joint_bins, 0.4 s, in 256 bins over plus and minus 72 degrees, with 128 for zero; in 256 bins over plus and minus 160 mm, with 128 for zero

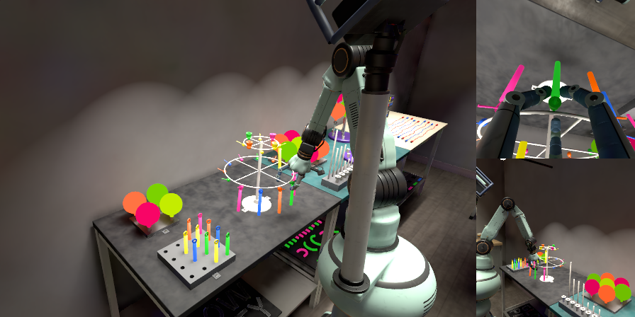R joints 26 18 133 40 17 -145, 366 -143 938, 23 5 -97, 15 99 8, 43, tips 0 -15 147, 13 8 147, -51 30 147. Torso joints 305. Base. Camera -279 831 1579, 64 -64 -42, -69 -72 4

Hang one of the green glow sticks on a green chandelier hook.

128 128 128 128 128 128 86 128 125 128 129 130 128 128 128 128 128 128 128 128
